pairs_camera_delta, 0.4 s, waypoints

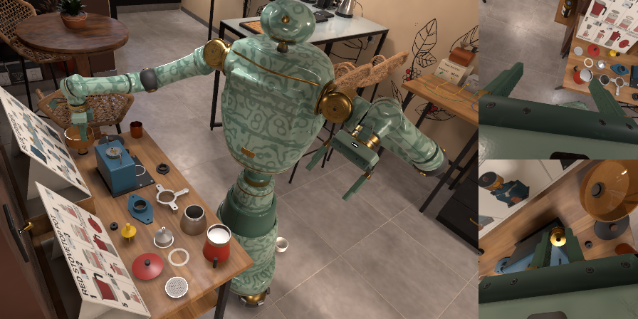R -601 -93 1290, -14 75 64, -30 -65 70, 24. L 224 53 838, -62 77 13, -63 -59 51, 110. Base. Camera 1005, 14 -76 -63

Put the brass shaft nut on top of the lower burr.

R: position x=+54 y=+3 z=-38 rotation rx=+4.7 ry=-26.1 rz=-22.5 grip=-10 | L: position x=+0 y=+0 z=+0 | base forward=+0 left=+0 turn_left=+0.0
